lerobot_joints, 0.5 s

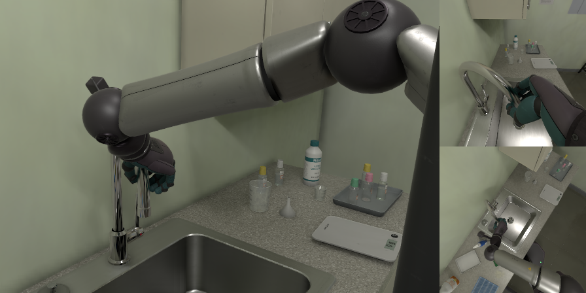R joints -88 67 45 55 -95 72 149, -17 741 1188, -5 58 -82, 100 10 0, 9, tips 17 40 121, 21 60 123, 4 68 125, -13 66 121, -28 66 109. Torso joints 910. Camera -319 47 1477, 55 78 -28, 82 -57 4
{"j1.pos": -87.7, "j2.pos": 67.2, "j3.pos": 44.5, "j4.pos": 55.0, "j5.pos": -95.2, "j6.pos": 72.1, "j7.pos": 149.0, "grip.pos": 9, "thumb_x.pos": 16.7, "thumb_y.pos": 39.7, "thumb_z.pos": 120.9, "index_x.pos": 21.1, "index_y.pos": 60.0, "index_z.pos": 123.2, "middle_x.pos": 3.7, "middle_y.pos": 67.6, "middle_z.pos": 124.6, "ring_x.pos": -12.9, "ring_y.pos": 66.0, "ring_z.pos": 121.2, "little_x.pos": -27.8, "little_y.pos": 66.3, "little_z.pos": 109.2, "t1.pos": 909.8}

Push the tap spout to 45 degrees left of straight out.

{"j1.pos": -100.6, "j2.pos": 75.8, "j3.pos": 44.1, "j4.pos": 35.0, "j5.pos": -96.5, "j6.pos": 81.0, "j7.pos": 152.0, "grip.pos": 29, "thumb_x.pos": 15.0, "thumb_y.pos": 25.9, "thumb_z.pos": 124.2, "index_x.pos": 21.1, "index_y.pos": 67.7, "index_z.pos": 125.4, "middle_x.pos": 3.7, "middle_y.pos": 67.9, "middle_z.pos": 125.4, "ring_x.pos": -12.6, "ring_y.pos": 68.6, "ring_z.pos": 121.4, "little_x.pos": -27.8, "little_y.pos": 70.9, "little_z.pos": 109.2, "t1.pos": 909.4}
